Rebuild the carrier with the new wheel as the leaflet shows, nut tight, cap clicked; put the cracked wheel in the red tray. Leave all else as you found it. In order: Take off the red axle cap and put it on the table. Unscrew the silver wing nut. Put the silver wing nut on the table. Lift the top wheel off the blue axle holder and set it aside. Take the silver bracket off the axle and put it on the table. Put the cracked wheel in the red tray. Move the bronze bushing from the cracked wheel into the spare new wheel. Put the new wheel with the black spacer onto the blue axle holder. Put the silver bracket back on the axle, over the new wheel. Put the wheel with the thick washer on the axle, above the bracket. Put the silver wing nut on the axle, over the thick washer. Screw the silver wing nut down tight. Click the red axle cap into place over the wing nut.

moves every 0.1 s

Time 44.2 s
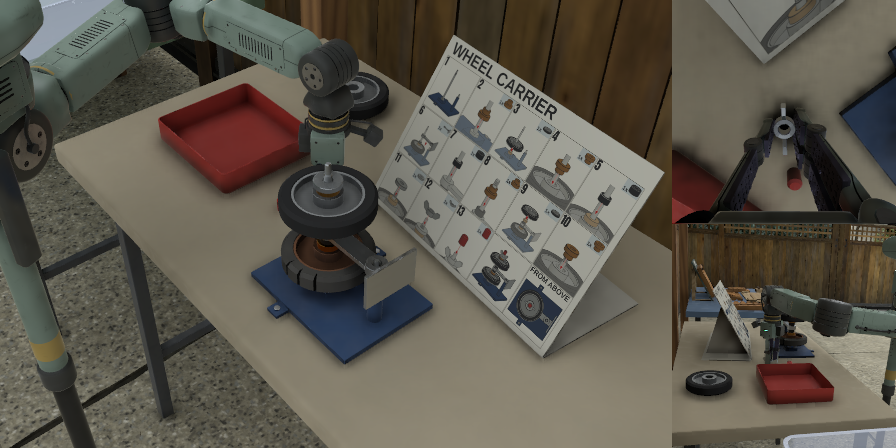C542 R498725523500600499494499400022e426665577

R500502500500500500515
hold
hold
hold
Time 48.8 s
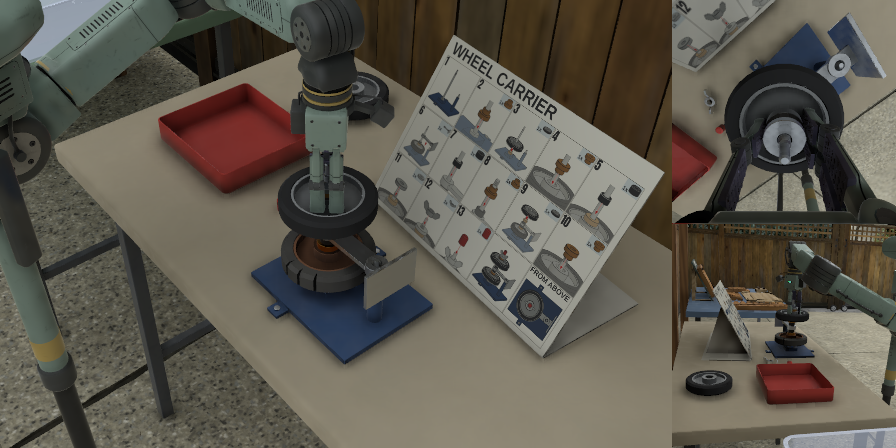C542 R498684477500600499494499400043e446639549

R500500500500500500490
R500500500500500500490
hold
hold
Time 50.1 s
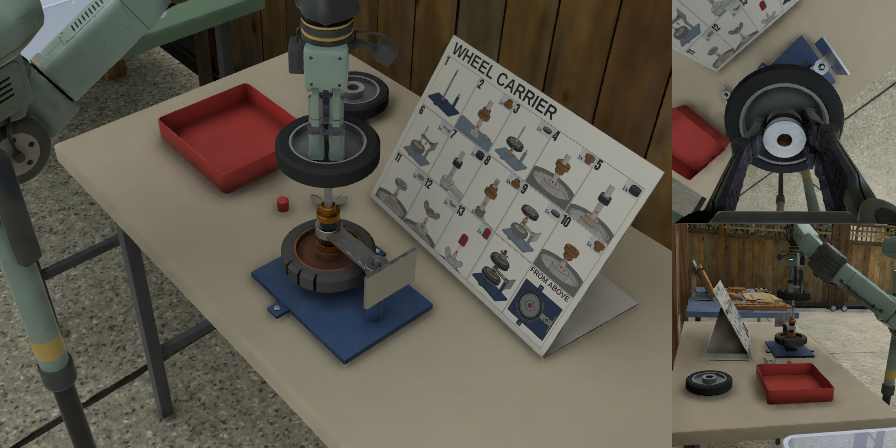C542 R498660478500600499494499400042e443629543

R497482530
R496496544
R497505552
R499507554
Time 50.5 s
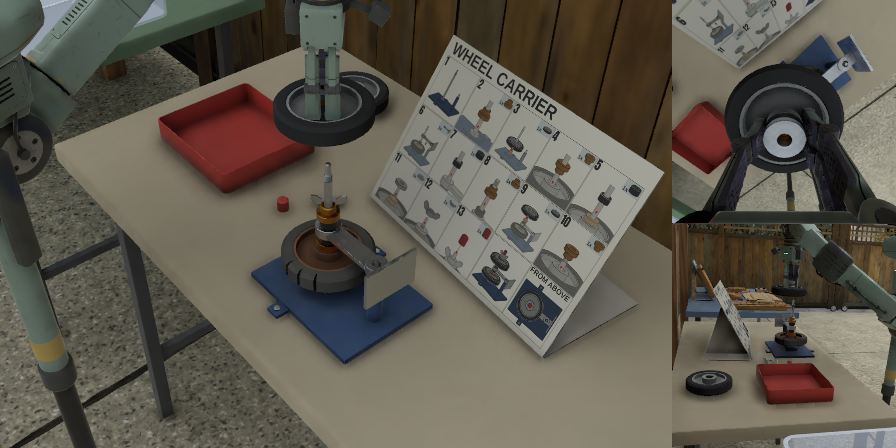C542 R497657496500600499494499400042e436630553

R503508554
R506508553e487515523
R509508552
R511508551
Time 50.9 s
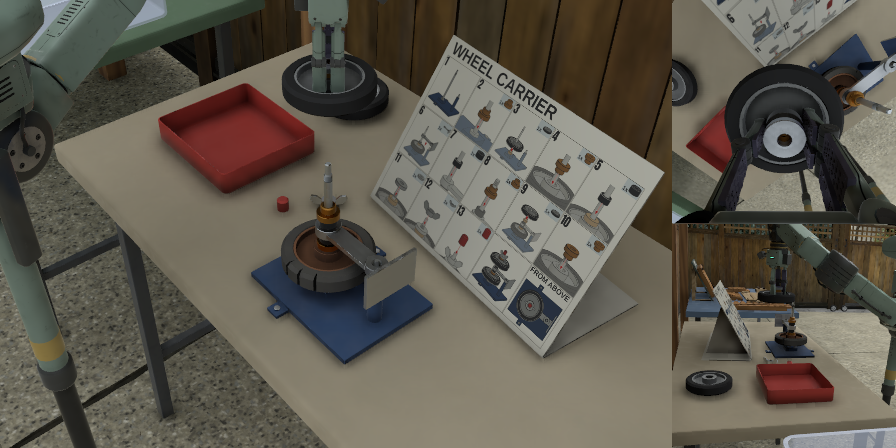C542 R500661519500600499494499400042e430636564

R514509552
R517509550
R521508549
R522509546
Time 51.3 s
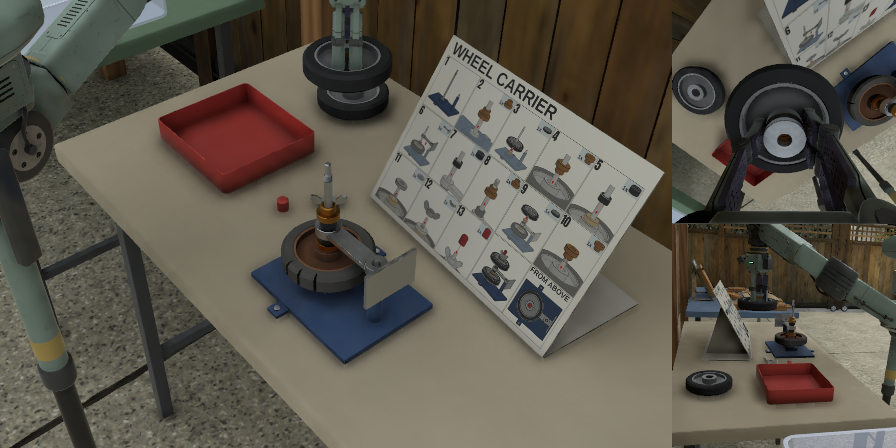C542 R507665542499600499494499400042e429640567

R523513543
R522519538
R517532526
R510544514
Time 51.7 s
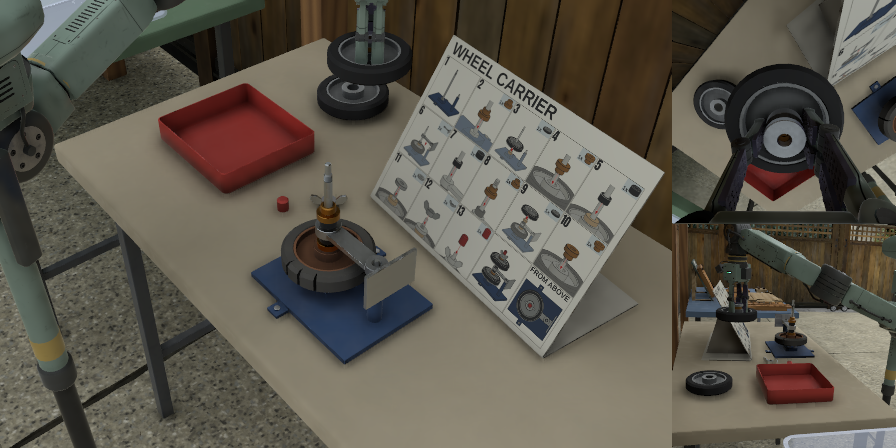C542 R516675558499600499494499400042e432646567

R505551507
R502551502
R501552500
R501551501
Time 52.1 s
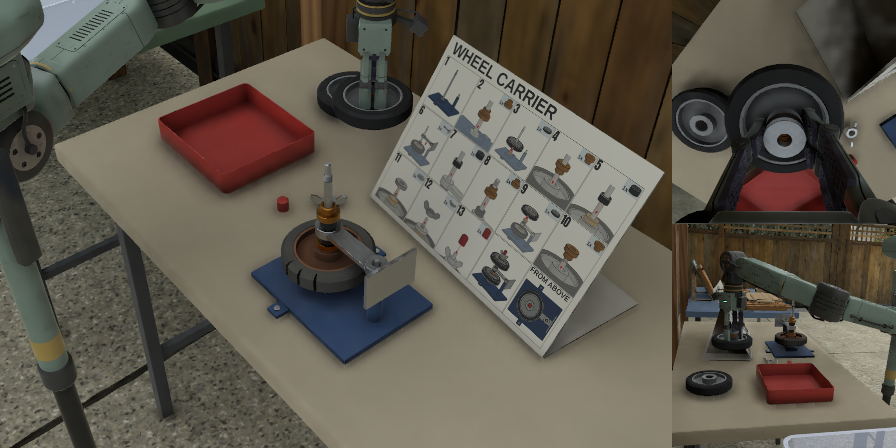C542 R518700560500600500494500400042e430658573

R501546501
R500540500e498526506
R500529499e498521504
R500515499e498509502
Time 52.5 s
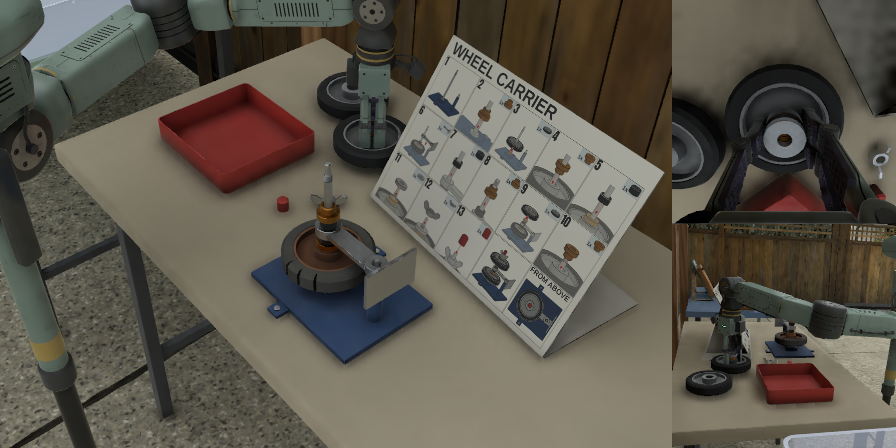C542 R518718561500600499494500400042e429668576

R499504500e498501501
hold
hold
R500502500500500500511
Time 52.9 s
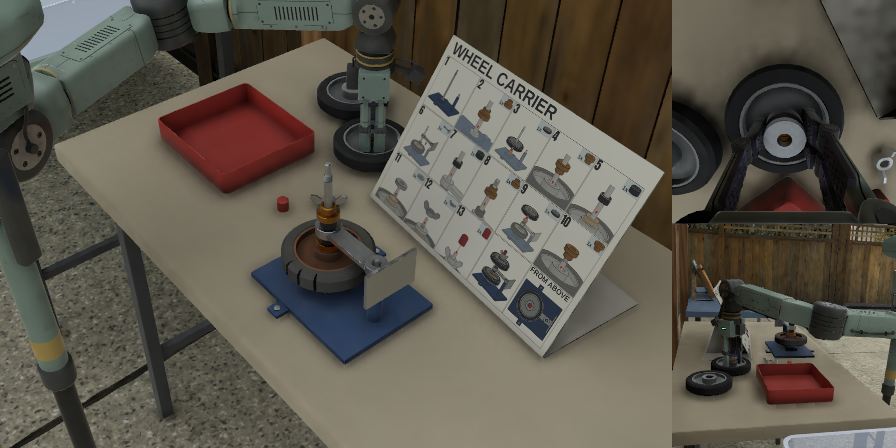C542 R518719560500600500494500400042e429668576

hold
hold
hold
R500499501
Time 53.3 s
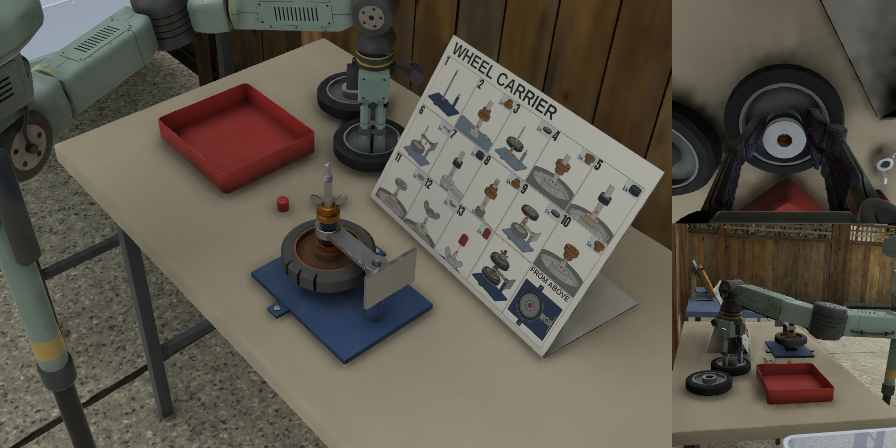C542 R518719560500600500494500400053e429669576

R500492500
R500482500
R500466499
R500453499500500500489
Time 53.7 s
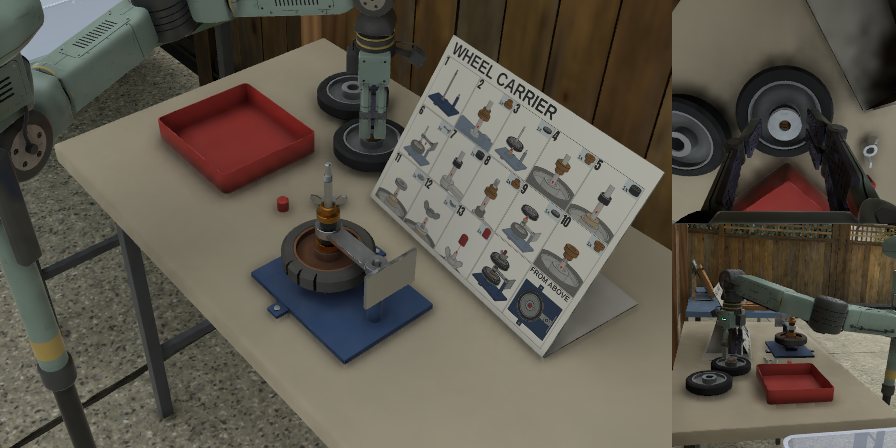C542 R518708561500600499494500400053e430664575

R499447496500501501500
R499447493500502501500
R499448487500503501500
R498452479500505501500
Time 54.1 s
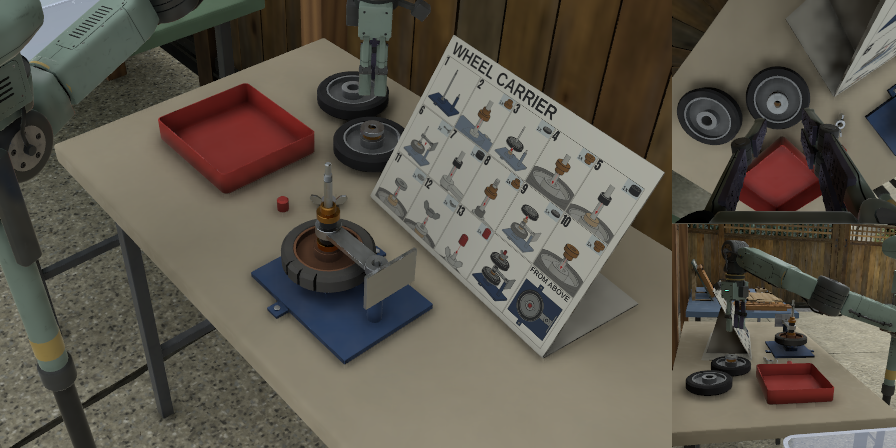C542 R517685556499600499490499400042e432652570

R497462465500509501500
R496473455500512501500
R496483450501513502500
R495487447501513502500
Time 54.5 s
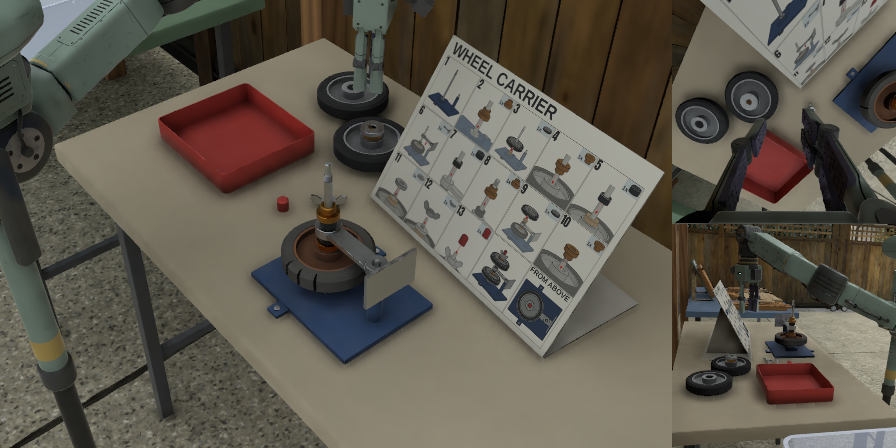C542 R515674536497600501473500404042e436645563

R495488446500513502500
R495487447500514502500
R495488446500514502500
R495489446500513502500
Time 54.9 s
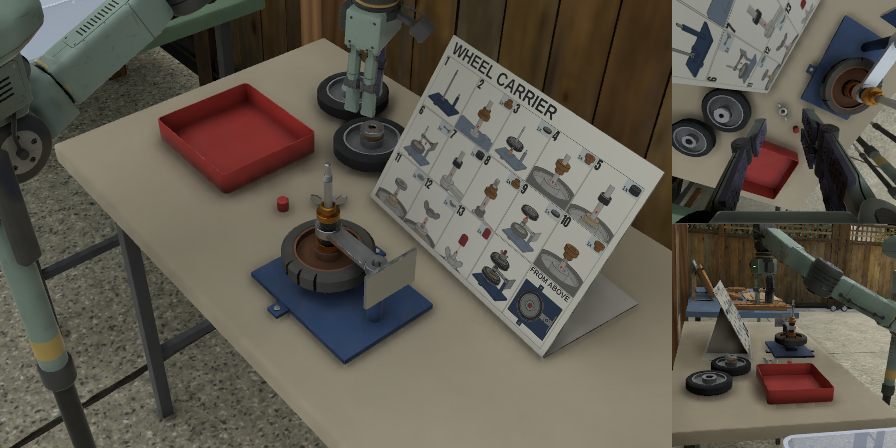C542 R513669512495600502453500412042e442641555

R495488447501513501500
R495489447501514501500
R495491445500514502500
R495493447501513502500
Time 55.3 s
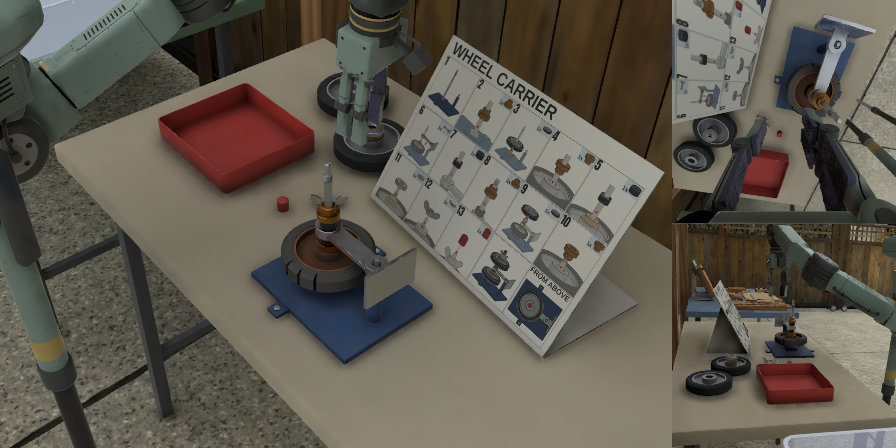C542 R510664489494600505436500423042e450638542

R495500447501514501500
R495509450501513501500
R497525462500510501500
R498540476500506500500
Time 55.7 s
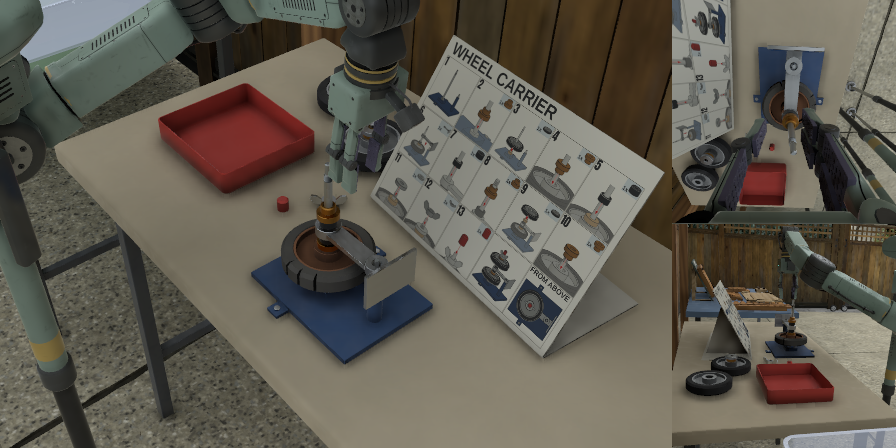C542 R508671470493599508424500435042e456639529

R499549485500504500500
R499549490
R500538494499501500500
R500525497499501500500
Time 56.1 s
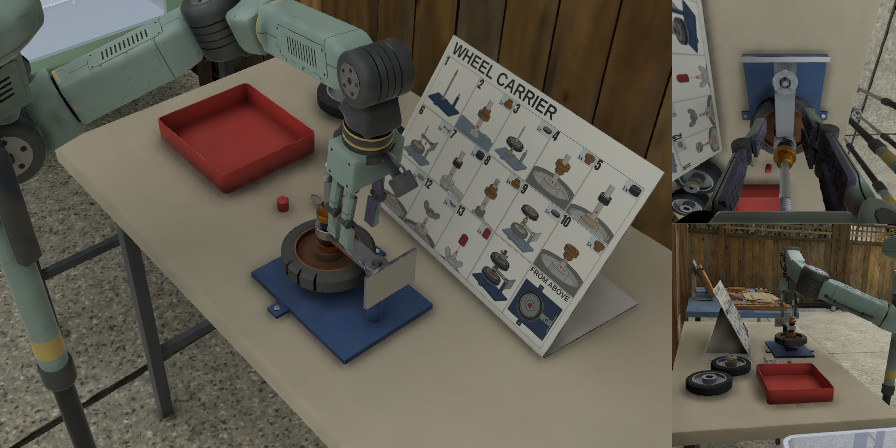C542 R508690466493599508422500438042e459648531

R500511498
hold
hold
hold
R500504500
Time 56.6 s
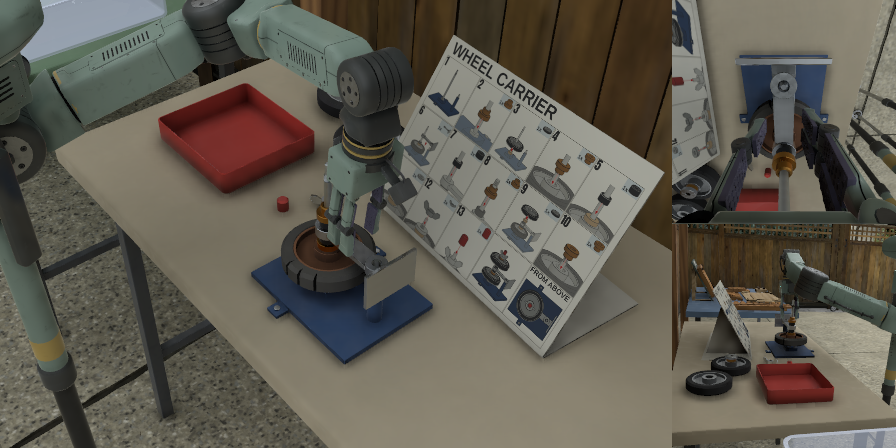C542 R508692465494599508421500438042e460649532

R500509500
R500515501
R500518500
R500516500
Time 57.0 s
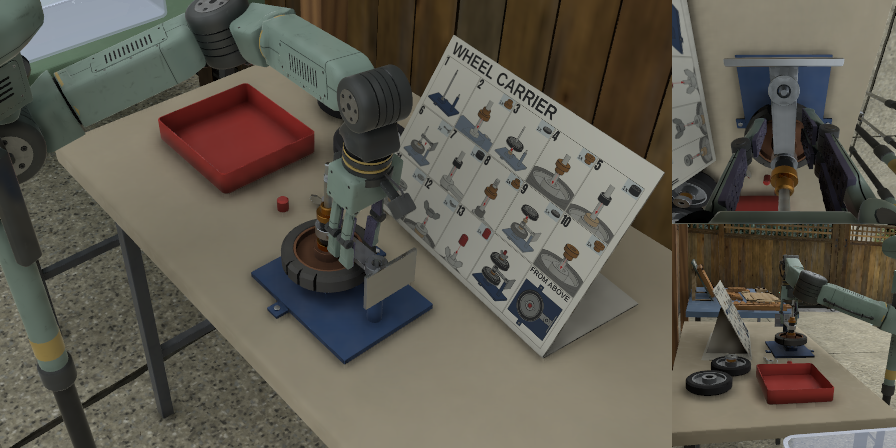C542 R508698465493599508421500438042e460652533

R500512500
R500506500
hold
hold
R500500500500500500460
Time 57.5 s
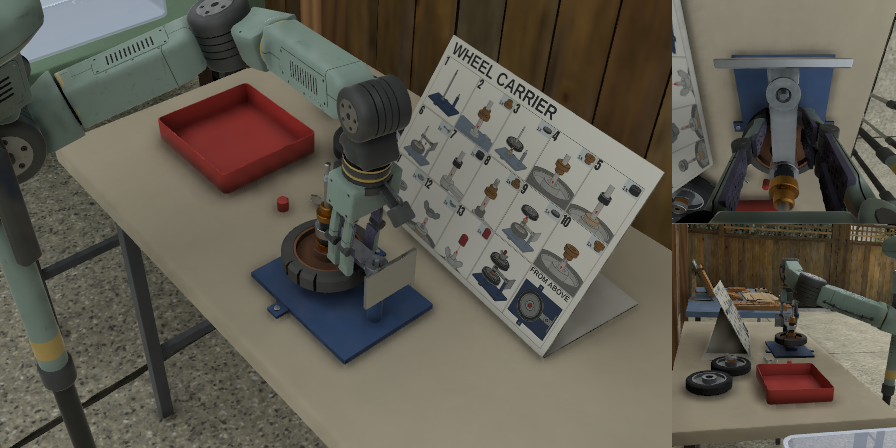C542 R508701465493599508421500438042e461653533

R500500500500500500460
R500500500500500500460
R500499500500500500462
hold
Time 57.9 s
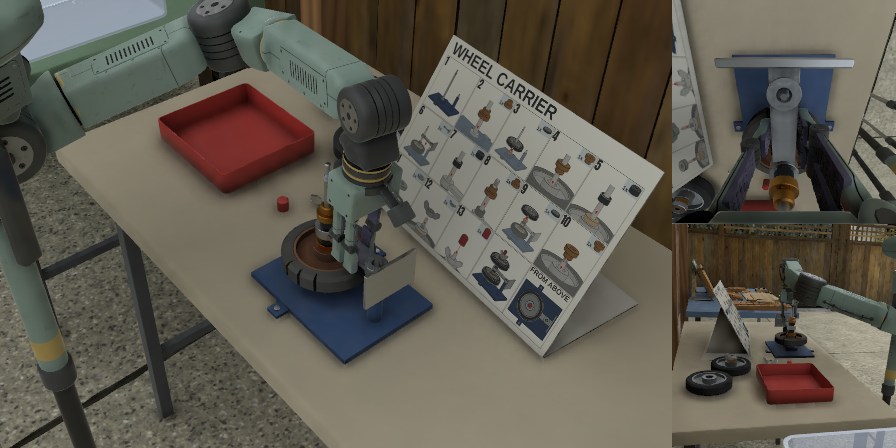C542 R508701465493599508421500438027e460653533

hold
hold
hold
hold
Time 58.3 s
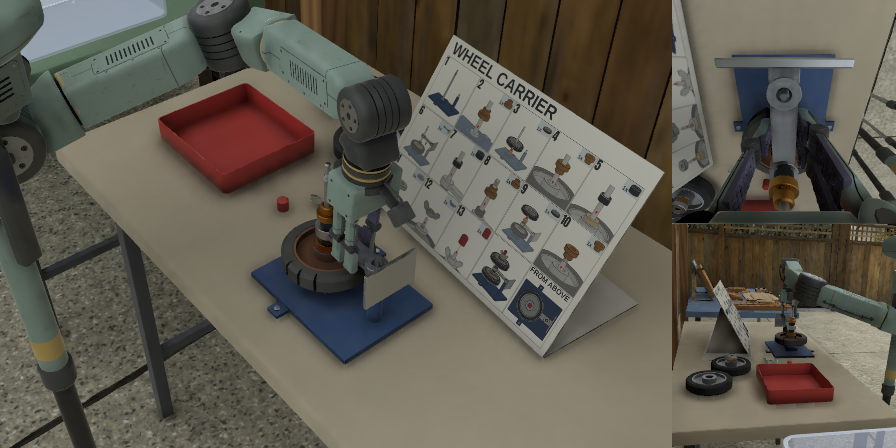C542 R508701465493599508421500438027e460653533

hold
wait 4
R500493499
R500485499
R500472500
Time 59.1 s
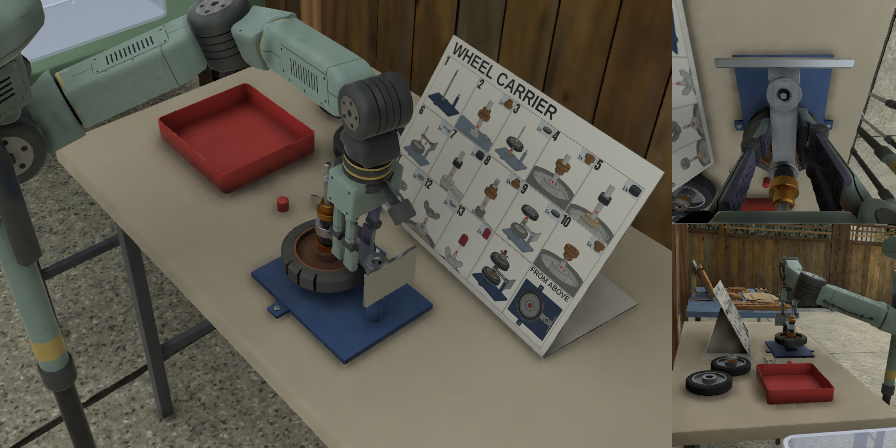C542 R508698465493599508421500438027e460652532

R500460500
R500454499
R499454500
R499454500
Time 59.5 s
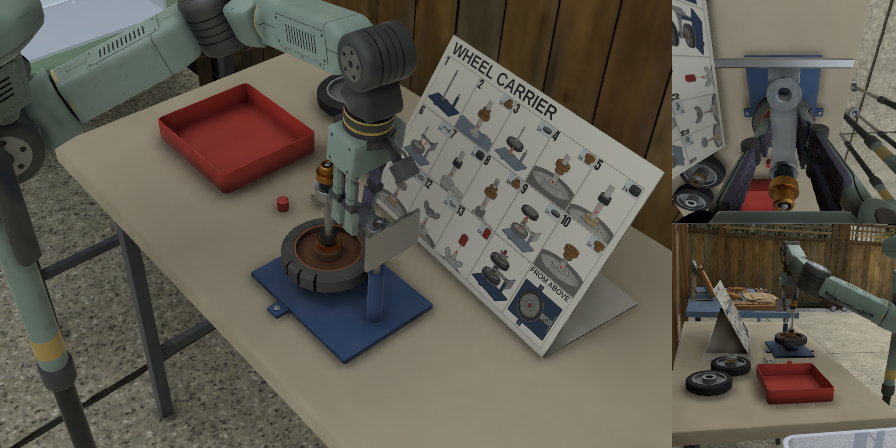C542 R508681465493599508421499438027e459643529

R499454501
R495457504
R488462510500498499500
R477474521498496498500
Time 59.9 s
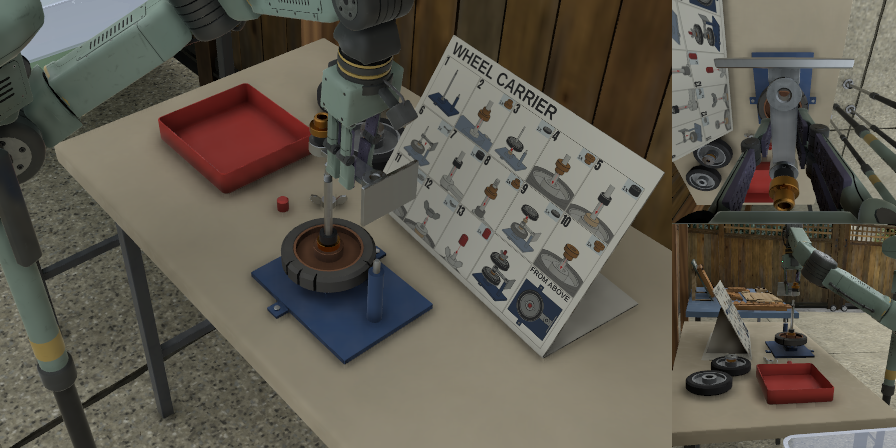C542 R505663467494599508422500437027e455635526

R466486531497495498500
R461493536498495498500
R460495536498494499500
R460498535498494499500
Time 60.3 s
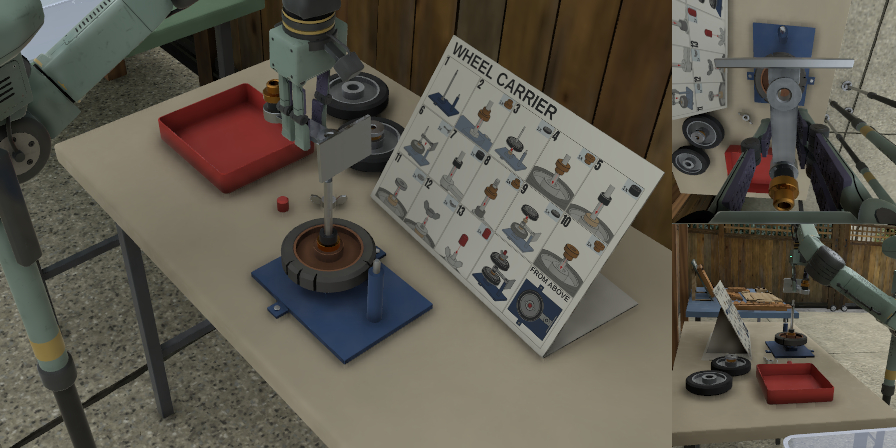C542 R489659482497600504427501431027e443633547

R461504535498494499500
R465517532498495499500
R469530528498496499500
R475539522498497500500
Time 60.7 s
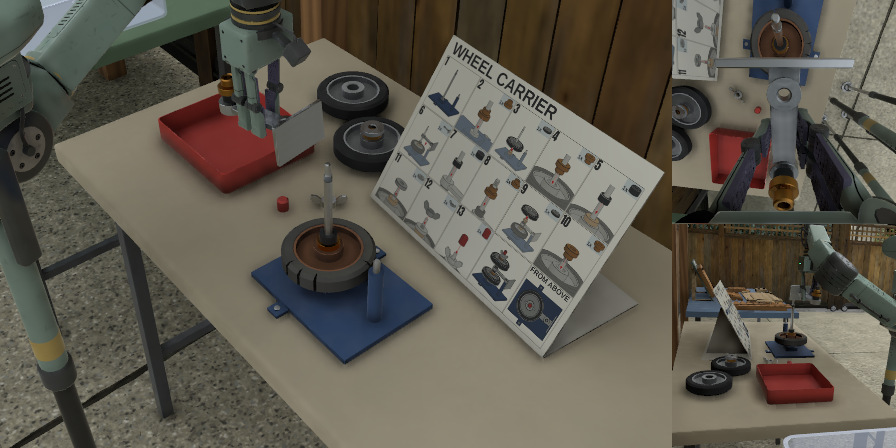C542 R474667496500600501433501426027e428638566

R480545518498497500500
R482547516499497499500
R482546516499497499500e471519523
R482545516499497499500e466511520
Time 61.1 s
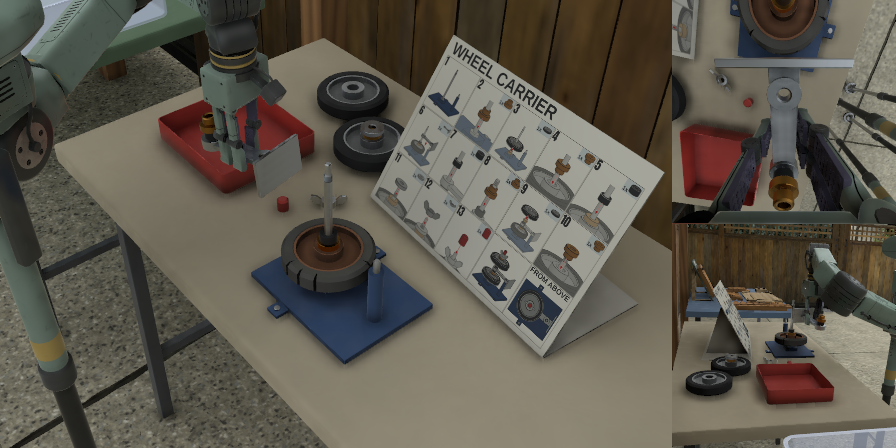C542 R466688504501600499436500423027e418649578

R482547516499497499500e468517519
R482546516499498499500e473525517
R483546515499498499500e475528515
R488543511e480525512
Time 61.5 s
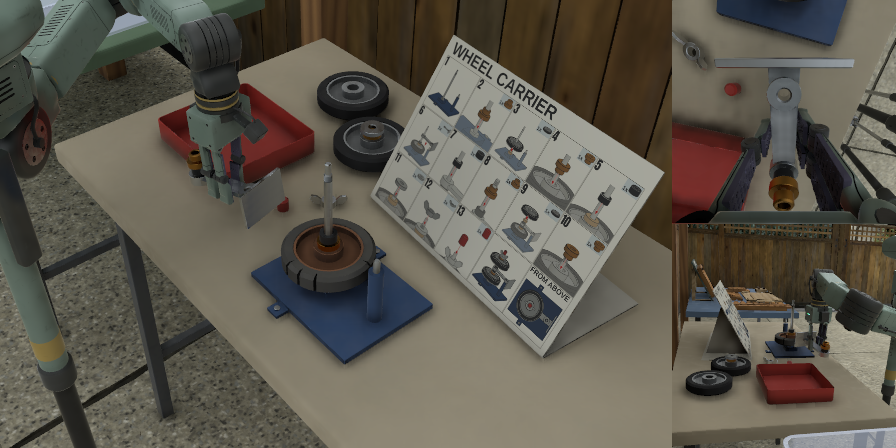C542 R458710511503600498439500421027e405659585

R492539506499499500500e488521507
R497526502
R499515501
R500504500
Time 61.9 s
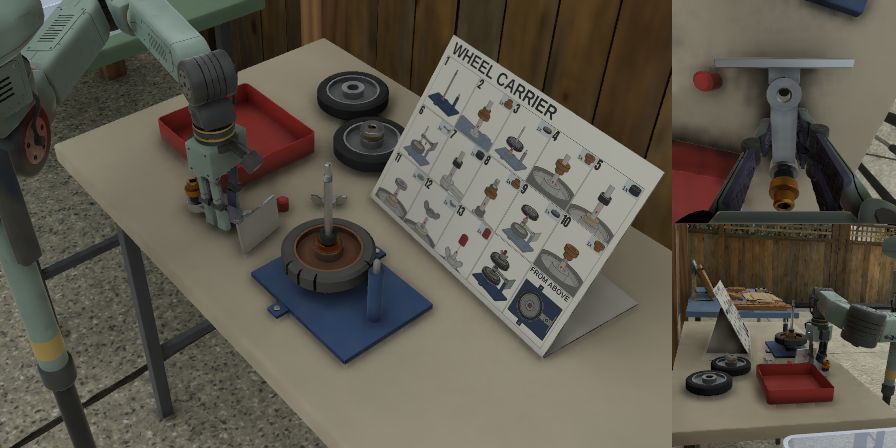C542 R456723512503600497440499420027e402666587

R499500500
hold
hold
R499502500500500500515
hold
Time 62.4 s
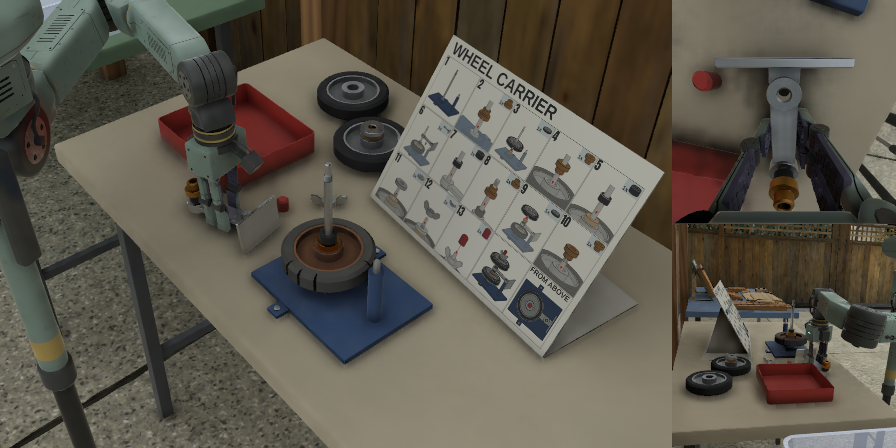C542 R456724512503600497440499420030e402666587

hold
hold
hold
hold
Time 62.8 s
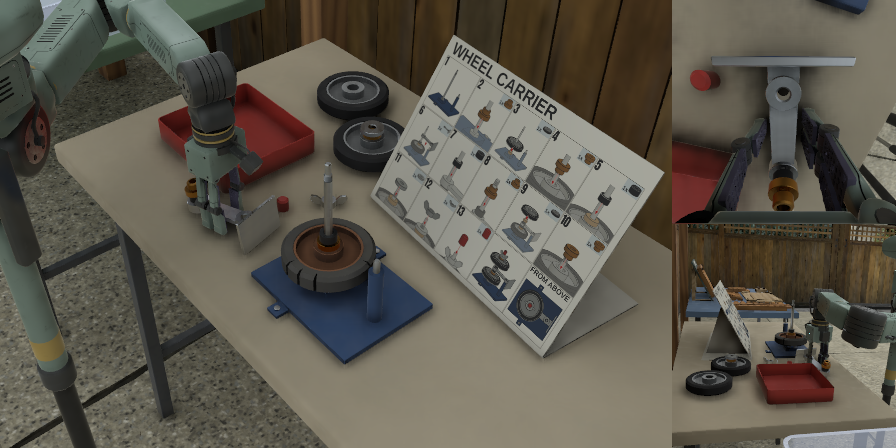C542 R456724512503600497440499420042e402666588

R500496500
R500488500
R500475499
R500462497
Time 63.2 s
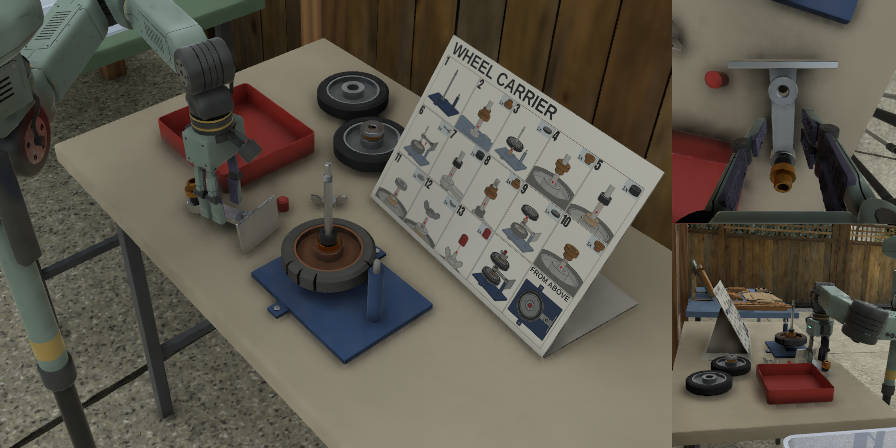C542 R456716512503600497440500420042e402664587

R498461488501500500493
R495471477
R495483468501500500500
R497490461501500500500
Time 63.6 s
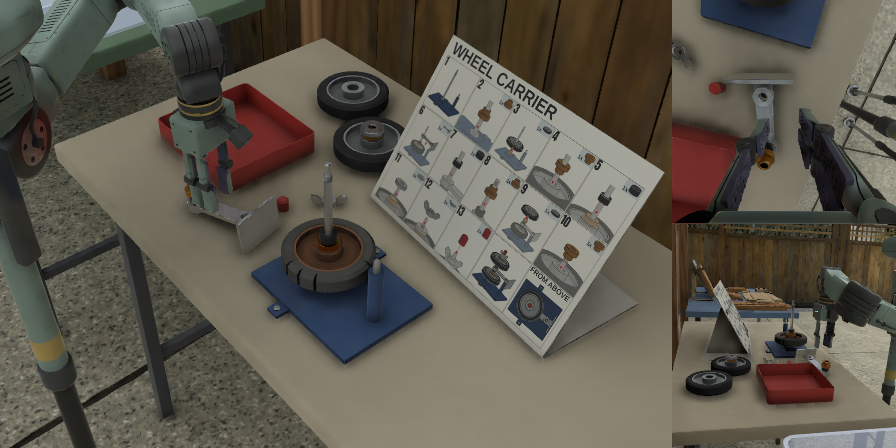C542 R454704501504600499440501420035e409653583

R502494456502500499500
R508495451502500499500e551480466
R516494450502500499500e559495461
R525494454502500500500e555499458
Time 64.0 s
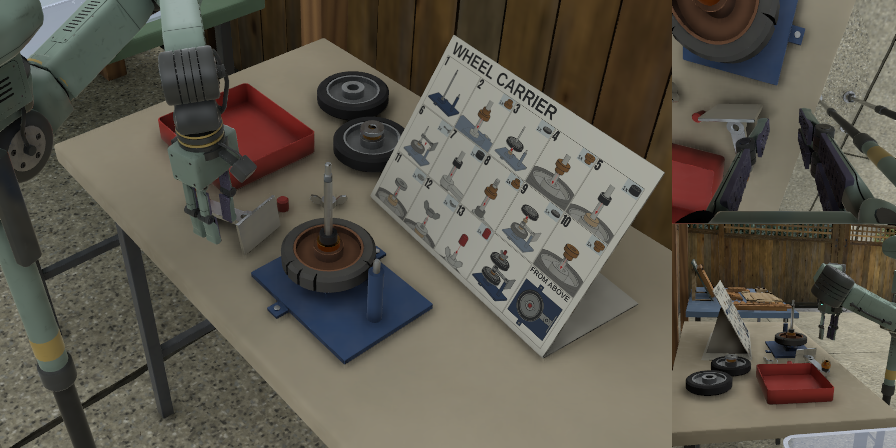C542 R459702480505600503440505420035e430646568

R535495460502500500500e544494458
R542495468502500499500e533492462
R546496477502500498500e526497468
R550498485502500498500e521500472
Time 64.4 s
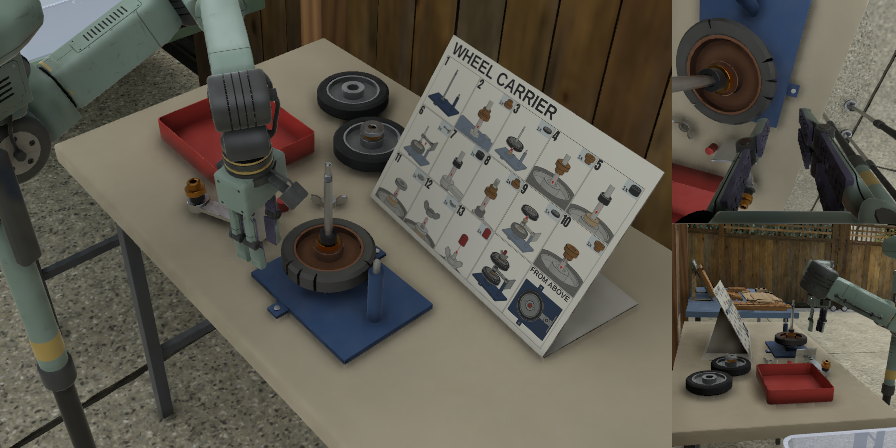C542 R477700467505600507440509420035e447643550

R543500492
R530501496501500499500
R518501500
R508501501
